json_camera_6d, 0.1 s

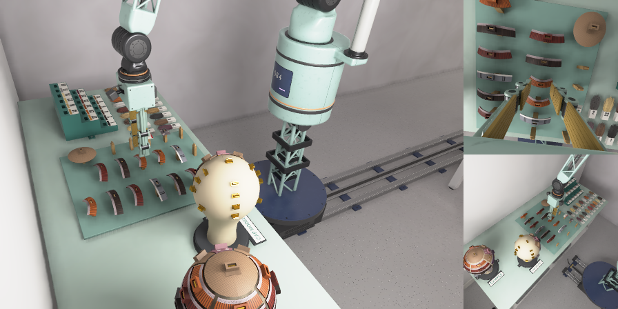R -303 -32 1172, -8 81 59, -50 -54 68, 52. Camera 788, 8 -80 -59
{"arm": {"position": [-0.303, -0.032, 1.172], "rotation": [-0.862, 0.241, -0.446, -0.501, -0.541, 0.676], "gripper": 0.052}}

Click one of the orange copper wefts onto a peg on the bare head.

{"arm": {"position": [-0.303, -0.021, 1.179], "rotation": [-0.861, 0.238, -0.449, -0.501, -0.541, 0.675], "gripper": 0.052}}
